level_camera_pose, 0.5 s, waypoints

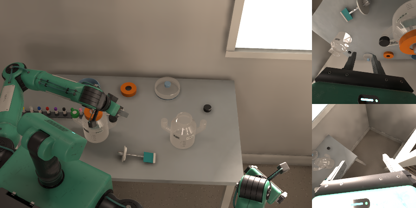R 371 1251 708, 43 73 53, 69 11 -72, 110. L -129 1423 1125, 47 82 32, -73 16 66, 46. Base. Camera 1641, 1 77 63, 100 -1 0
R593813427543573553569511428110 L468856531547582532427516566046 B500500500

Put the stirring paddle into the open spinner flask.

L458873511545587520496479598046
